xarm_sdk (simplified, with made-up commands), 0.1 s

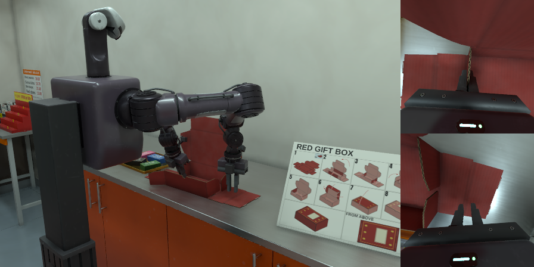R 497 -185 49, 0 1 -100, 34 -94 -1, 17. L 534 143 18, 39 0 -92, 2 -100 0, 3. Base. Camera -594 -1089 620, 69 68 -24, 70 -72 -2
right.set_servo_cartesian([497.0, -185.5, 48.8, -179.3, -0.2, 19.6])
right.set_gripper_position(132)
left.set_servo_cartesian([534.1, 143.2, 17.6, 179.8, -23.2, 1.2])
left.set_gripper_position(20)
base.move(0.0, 0.0, 0.0)

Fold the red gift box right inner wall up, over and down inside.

right.set_servo_cartesian([515.7, -220.2, 37.1, -176.5, -0.2, 7.6])
right.set_gripper_position(441)
left.set_servo_cartesian([530.5, 143.8, 1.9, 180.1, -23.0, 0.4])
left.set_gripper_position(1)
base.move(0.0, 0.1, 0.0)
